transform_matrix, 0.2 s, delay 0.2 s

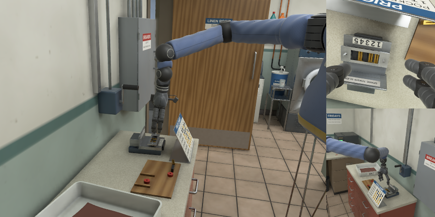R 677 -511 164, 11 -4 -99, 4 100 -3, 91, tips 0 -62 177, 15 51 178, -15 51 178. Camera 676 745 650, -2 -95 -30, -100 1 3
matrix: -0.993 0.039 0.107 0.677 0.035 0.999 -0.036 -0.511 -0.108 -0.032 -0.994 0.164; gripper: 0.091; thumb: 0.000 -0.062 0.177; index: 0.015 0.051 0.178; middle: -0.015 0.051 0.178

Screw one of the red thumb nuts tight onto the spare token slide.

matrix: -0.979 -0.061 0.197 0.664 -0.075 0.995 -0.065 -0.466 -0.192 -0.079 -0.978 0.173; gripper: 0.060; thumb: 0.000 -0.048 0.177; index: 0.015 0.032 0.178; middle: -0.015 0.032 0.178
